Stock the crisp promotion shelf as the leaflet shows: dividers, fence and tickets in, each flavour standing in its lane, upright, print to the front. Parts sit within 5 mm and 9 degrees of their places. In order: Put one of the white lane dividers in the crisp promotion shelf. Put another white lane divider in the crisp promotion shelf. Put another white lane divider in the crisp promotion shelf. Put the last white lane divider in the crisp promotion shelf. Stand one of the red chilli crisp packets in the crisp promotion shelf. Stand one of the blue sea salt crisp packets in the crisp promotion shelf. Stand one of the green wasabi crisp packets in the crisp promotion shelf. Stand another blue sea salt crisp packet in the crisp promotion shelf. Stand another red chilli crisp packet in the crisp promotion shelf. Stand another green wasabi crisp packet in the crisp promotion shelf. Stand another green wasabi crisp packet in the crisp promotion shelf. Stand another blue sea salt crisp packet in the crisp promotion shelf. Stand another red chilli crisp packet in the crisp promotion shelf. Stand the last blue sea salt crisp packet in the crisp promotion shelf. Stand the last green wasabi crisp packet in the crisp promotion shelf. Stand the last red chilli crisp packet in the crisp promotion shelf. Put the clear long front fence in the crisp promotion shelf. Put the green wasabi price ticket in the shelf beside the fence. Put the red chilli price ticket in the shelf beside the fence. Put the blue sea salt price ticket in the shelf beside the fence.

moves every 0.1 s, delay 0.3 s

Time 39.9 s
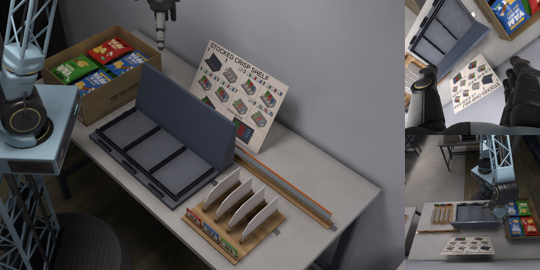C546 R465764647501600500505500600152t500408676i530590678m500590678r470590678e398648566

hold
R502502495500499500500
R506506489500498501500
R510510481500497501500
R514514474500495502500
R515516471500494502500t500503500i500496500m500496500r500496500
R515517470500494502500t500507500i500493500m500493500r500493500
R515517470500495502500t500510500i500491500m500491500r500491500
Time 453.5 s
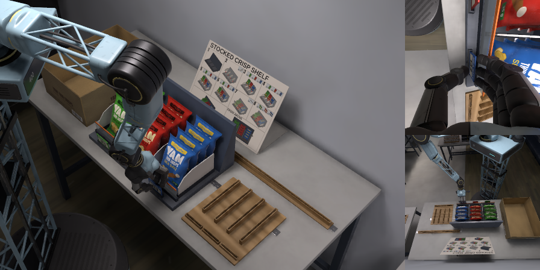C546 R457851536524594523568467565013t500481676i530517679m500517678r470517678e464681480

R495469494t500495500i500505500m500505500r500505500
R490460490t500492500i500508500m500508500r500508500
R486452486t500490500i500511500m500511500r500511500
R484449484t500489500i500511500m500511500r500511500
R484452484t500488500i500512500m500512500r500512500
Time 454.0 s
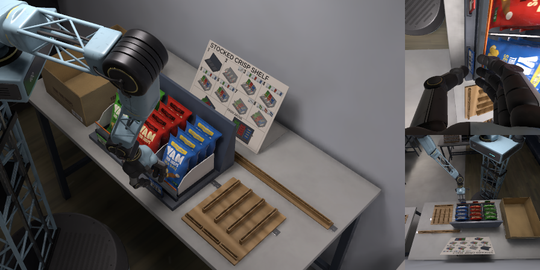C546 R456843535524594523568467565016t500479677i530518679m500518678r470518678e462672478

R486459487t500488499i500512499m500512499r500512499e475457485
R490470490t500490499i500509499r500509499e479468488
R494481493m500506500r500506500e487479494
R498492497e494491498
R500498500e498498499
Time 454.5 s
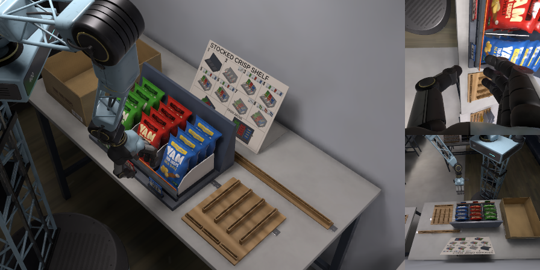C546 R447816527524594523568467565051t500462676i530537678m500537678r470537678e452646472

hold
hold
hold
hold
hold
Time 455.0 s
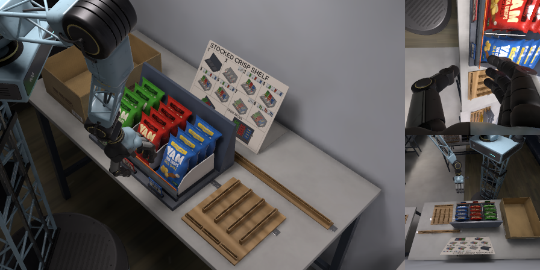C546 R446812526524594523568467565060t500458676i530540678m500541678r470540678e448640470

hold
hold
hold
hold
hold
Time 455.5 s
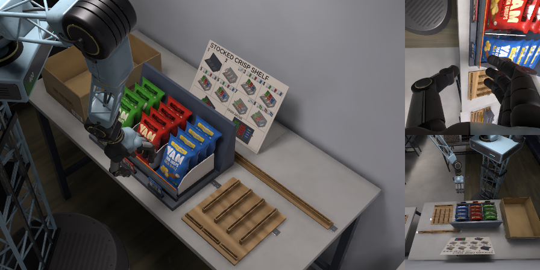C546 R446812526524594523568467565060t500458676i530540678m500541678r470540678e448640470

hold
hold
hold
hold
hold
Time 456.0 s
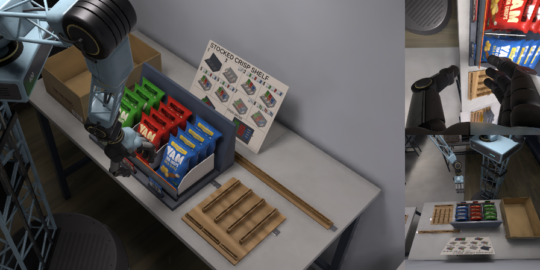C546 R446812526524594523568467565060t500458676i530540678m500541678r470540678e448640470

hold
hold
hold
hold
hold
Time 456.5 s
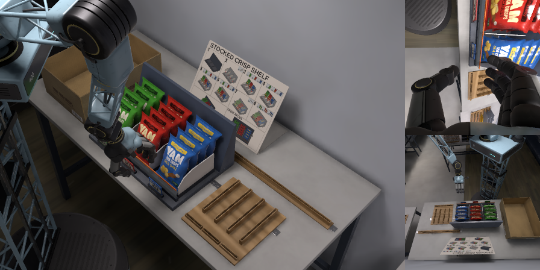C546 R446812526524594523568467565060t500458676i530540678m500541678r470540678e448640470

hold
hold
hold
hold
hold
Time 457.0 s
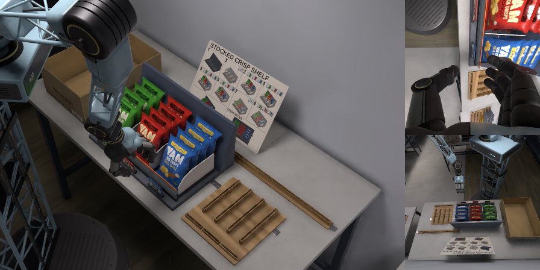C546 R446812526524594523568467565060t500458676i530540678m500541678r470540678e448640470

hold
hold
hold
hold
hold
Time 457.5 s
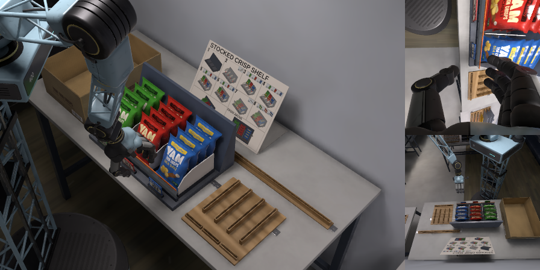C546 R446812526524594523568467565060t500458676i530540678m500541678r470540678e448640470

done
